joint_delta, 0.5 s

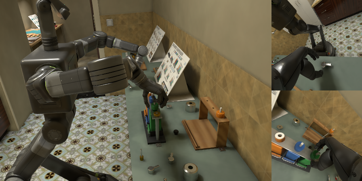R joints 116 39 -112 126 -118 75 -83, 440 -120 985, 0 0 -100, 100 -8 0, 45, tips 15 17 124, 24 77 126, 6 77 126, -10 40 66, -21 39 60. L joints 96 66 -111 83 121 -97 -132, 361 410 878, 0 0 -100, 82 57 0, 46, tips 15 -17 124, 24 -77 126, 6 -77 125, -10 -40 66, -21 -39 60. Torso joints 284. Base. Camera 315 -964 1470, 5 90 -43, 99 -8 -7

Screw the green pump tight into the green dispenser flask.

R500500500500500500500467t500515500i500489500m500489500r500500499l500500500 L500500500500500500500501t500501500m500500500r500500500l500500499 B500500500
